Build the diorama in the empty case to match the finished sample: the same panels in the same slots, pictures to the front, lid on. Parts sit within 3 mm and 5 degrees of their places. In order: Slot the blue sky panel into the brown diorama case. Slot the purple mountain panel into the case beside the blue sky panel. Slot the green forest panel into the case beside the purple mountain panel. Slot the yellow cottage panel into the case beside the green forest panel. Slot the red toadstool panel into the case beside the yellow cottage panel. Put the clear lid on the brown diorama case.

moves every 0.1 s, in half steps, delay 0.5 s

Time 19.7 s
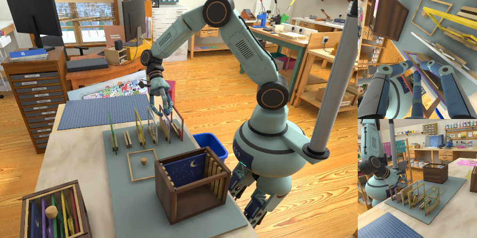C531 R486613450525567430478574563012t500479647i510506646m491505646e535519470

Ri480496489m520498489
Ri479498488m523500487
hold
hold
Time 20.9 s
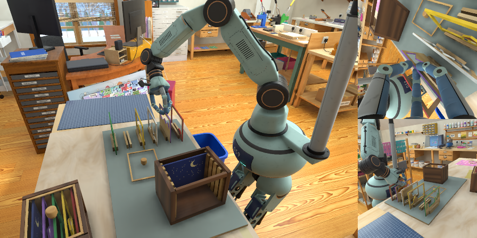C531 R486610450525567430478574563007t500480647i507501646m493502646e537517469

R525430425500518500500
R523442431500532500500
R522458435500544500500
R520470435500550500500
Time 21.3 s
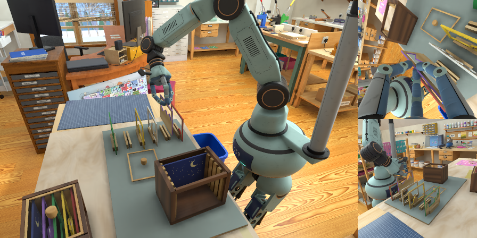C531 R490591439525567430478574563007t500480647i507501646m493502646e548508462

R521480431500554500500
R521488427500554502500
R523494427500552502500
R521498429498550504500
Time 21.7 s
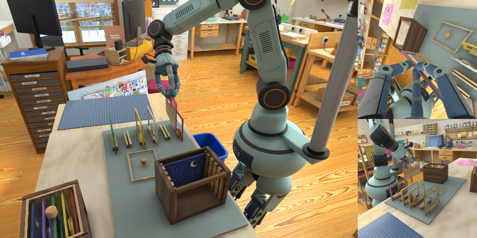C531 R494579425512568427489574567007t500480647i507501646m493502646e567500455

R518500433494546506500
R518500437491542507500
R516500441491538507500
R516500445491536509500
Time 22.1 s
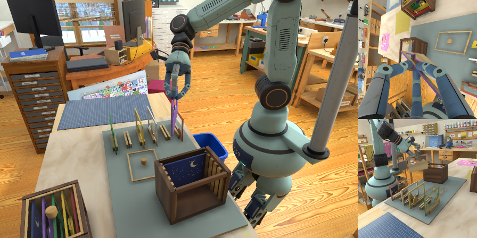C531 R499575407480568429519574565007t500480647i507501646m493502646e590496452

R513498449491534509500
R513498451491532507500
R513500453496532502500
R511500455500532496500
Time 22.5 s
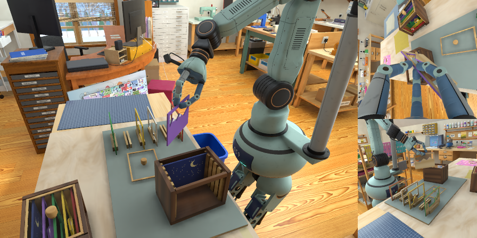C531 R502575394455563436536578552007t500480647i507501646m493502646e603496459

R509496454505534492500
R509500454509534489500
R511504457509526489500
R511506459505518492500
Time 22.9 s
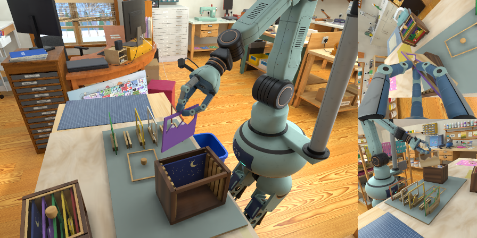C531 R505575384439558445543582539007t500480647i507501646m493502646e601497466

R508506470502510496500
R503506482
R501504492
hold
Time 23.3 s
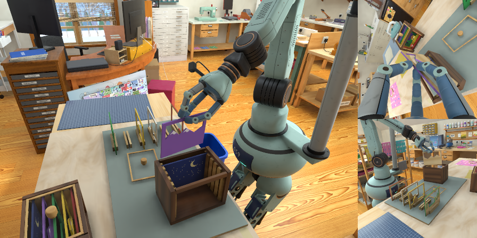C531 R507575375432564464557576530007t500480647i507501646m493502646e590496462

hold
hold
R502500500500502500500
R502502500500504500500
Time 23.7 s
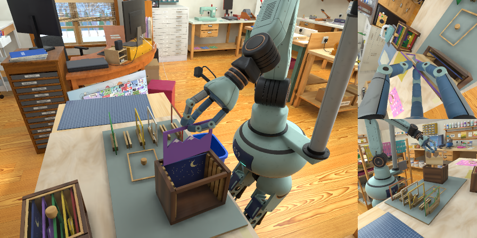C531 R509577369432567470561574527007t500480647i507501646m493502646e587496457

R502504500498506498500
R502506502498508498500
R502512502500508500500
R502516500500504500500
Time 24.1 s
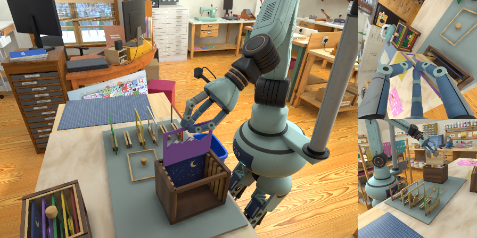C531 R509577369432567470561574527007t500480647i507501646m493502646e587496457

R502520500
R500522500
R500530500
R500540500
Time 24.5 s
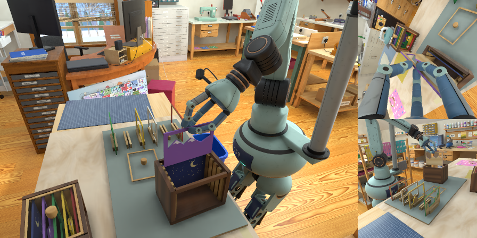C531 R509579370431567473563574523007t500480647i507501646m493502646e586496456

R500550500
R502556500
R502558498
R500558498
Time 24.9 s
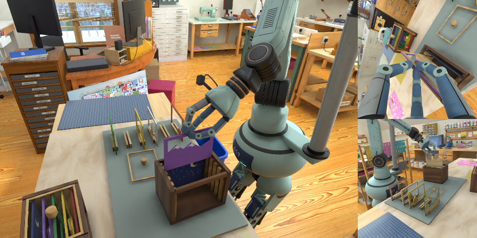C531 R509584370431567473563574523007t500480647i507501646m493502646e584497453

R500552498i495501497m504501498
R502546498i492503495m506501497
R502532498i490504494m508502495
R502518498i485504492m510502494
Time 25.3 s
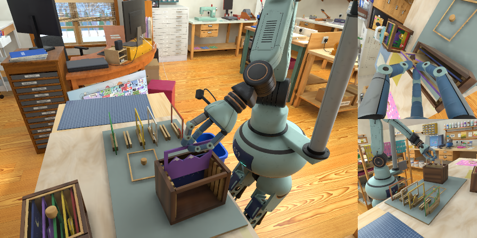C531 R509596370431567474563574523007t500480647i507501646m493502645e581498446

R502508500i480503490m512502494
R502502500i477502489m514500493
hold
R502500498
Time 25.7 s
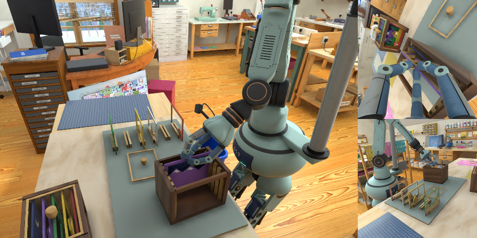C531 R509606369431567474563574523008t500480647i509502646m494502645e577499439

Ri497498499m503499499
Ri499499500m501499500
Rt500499500i501501500m499500500
R500496498t500496500i501503499m498502500
R500492500i502503499m497503500
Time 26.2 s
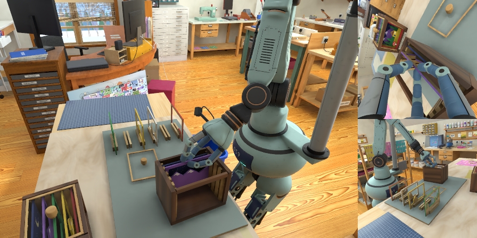C531 R509607370431567474563574523009t500480647i508504646m493504645e576499438

R500482500t500501500
R498470502500498500500t500502500
R489460511500492498500i504503500m495503500
R474456522498486498500t500501500i505503501m494503501
R460466535500476498500i505503501m494503501
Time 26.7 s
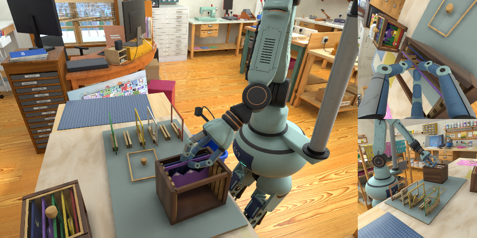C531 R509606369431567474563574523015t500476647i511506646m491505645e577499439

R447478547502466498500m496502501
R440490552504464496500
R438504558509466493500
R436508560506464494500
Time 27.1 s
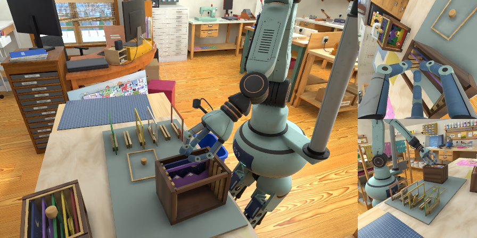C531 R507598371433568469563573526020t500479647i514508645m486508645e581497447

R436508556502462498500i501501500m500501500
R434506554500460498500
R434506554500458496500
R434508556498456496500
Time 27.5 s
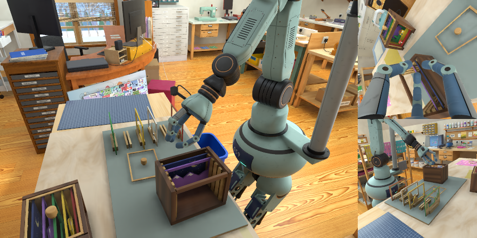C531 R494595382445571455555571544024t500479647i517510646m483510646e582497451

R434508558494456496500
R432508558492454495500
R430510560490452497500
R430510558488454497500
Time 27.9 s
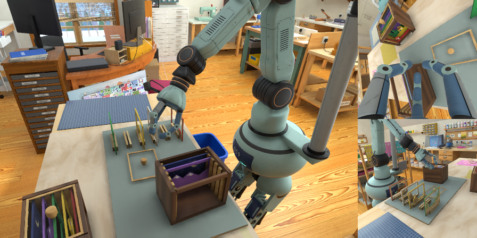C531 R478597396466572440538569562025t500479647i518510646m483510646e570499449

R430508556488456497500
R434508552490460497500
R439508548490464499500
R443508544492468501500
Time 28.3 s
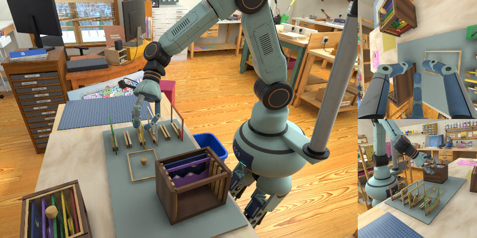C531 R465598407488570429519572567025t500479647i518511646m483510646e547509452

R445508540494472502500
R449506537496476506500
R454508535497480508500
R458512529498486506500
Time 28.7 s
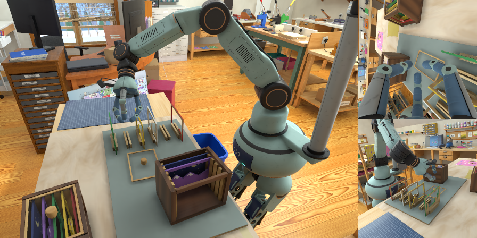C531 R452600419512564424498576564025t500479647i518511646m483510646e525527459

R464520526498492504500
R475520516
R486514507
R492506501
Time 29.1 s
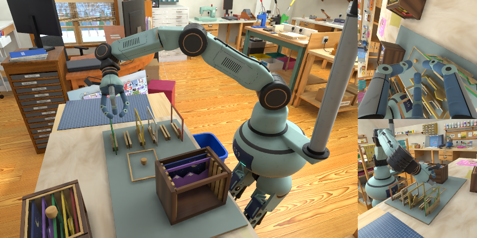C531 R441601428525563426483578561025t500479647i518511646m483510646e511548464

hold
hold
R500500498
hold
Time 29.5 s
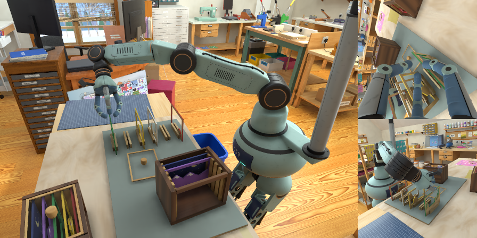C531 R435605433526563427479578560025t500479647i518511646m483510646e505563468

R500502498
R502508496500498502500
R506516494
R506522496
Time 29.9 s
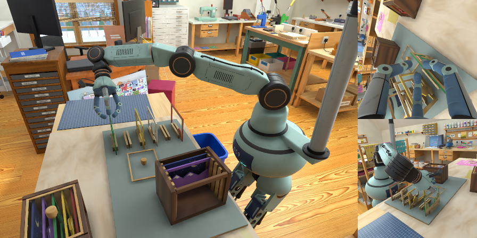C531 R435605433526563427480578559025t500479647i518511646m483510646e505565468

R504526498
R500524498
R500520500
R500510500
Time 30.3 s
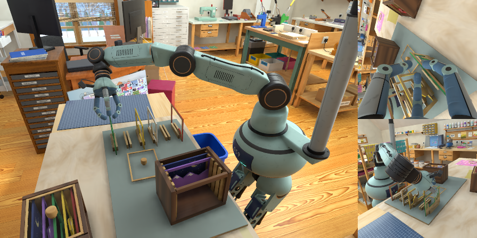C531 R436607432526563427478578559025t500479647i518511646m483510646e505563467

hold
R500500500
hold
Ri491495500m509494500
